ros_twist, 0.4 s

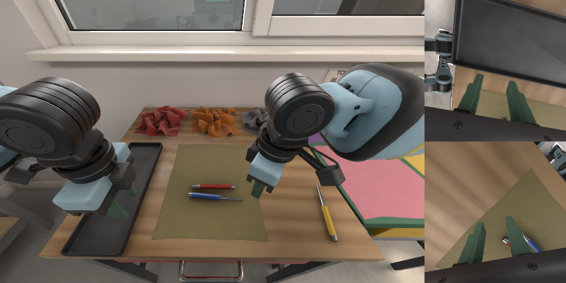R 431 -112 842, 0 1 -100, -82 57 0, 31. L 388 179 851, 0 0 -100, 100 -1 0, 36. Base. Head 0 42. Camera 246 0 1149, 74 0 -67, 0 -100 0

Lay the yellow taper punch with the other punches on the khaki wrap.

right_twist: {linear: {x: -0.037, y: -0.112, z: 0.004}, angular: {x: -0.01, y: 0.01, z: -0.66}}
right_gripper: {position: 0.031}
left_twist: {linear: {x: 0.000, y: 0.000, z: 0.000}, angular: {x: 0.00, y: 0.00, z: 0.00}}
left_gripper: {position: 0.036}
cmd_vel: {linear: {x: 0.000, y: 0.000}, angular: {z: 0.000}}
head: {pan: 0.00, tilt: 0.00}
